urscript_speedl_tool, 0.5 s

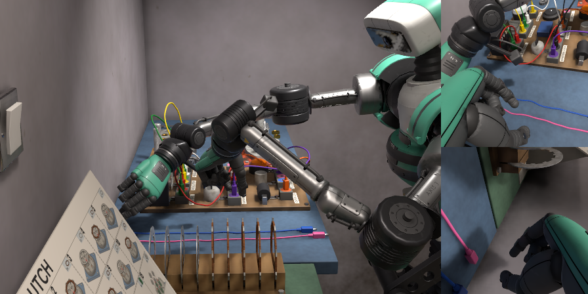R -214 525 1250, -76 64 -3, 3 0 -100, 11, tips 15 28 124, 15 65 125, 7 43 74, -10 40 66, -21 39 59. L 21 459 1216, 29 93 23, 63 -1 -77, 17, tips 15 -25 124, 15 -69 125, 6 -44 74, -10 -40 66, -22 -39 60. Base. Camera 591, 0 29 96, 100 2 0

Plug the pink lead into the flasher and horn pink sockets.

speedl(in_tool([0.077, -0.007, 0.056, 0.00, 0.00, 0.00]), a=5) # right
rq_move(226) # right
set_thumb([0.000, 0.000, 0.000]) # right
set_index([0.000, 0.000, 0.000]) # right
set_middle([0.000, 0.000, 0.000]) # right
set_ring([0.000, 0.000, 0.000]) # right
set_little([0.000, 0.000, 0.000]) # right
speedl(in_tool([0.000, 0.000, 0.000, 0.00, 0.00, 0.00]), a=5) # left
rq_move(210) # left
set_thumb([0.000, 0.000, 0.000]) # left
set_index([0.000, 0.000, 0.000]) # left
set_middle([0.000, 0.000, 0.000]) # left
set_ring([0.000, 0.000, 0.000]) # left
set_little([0.000, 0.000, 0.000]) # left
set_base([0.000, 0.000, 0.000])
